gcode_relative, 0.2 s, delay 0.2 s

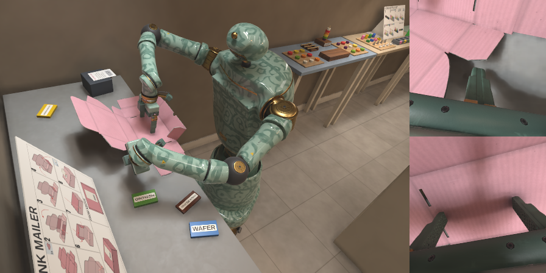R 503 -141 876, 9 0 -100, 1 100 0, 110. L 647 63 898, -1 -63 -78, 1 78 -63, 0. Base. Camera 845 703 1636, -47 -58 -67, -84 53 13

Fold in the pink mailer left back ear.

T1 G91 G1 X0.0 Y0.0 Z0.0 A0.0 B0.0 C0.0 S110.0
T2 G91 G1 X-35.0 Y-4.6 Z10.1 A-1.3 B-0.3 C-0.2 S0.0
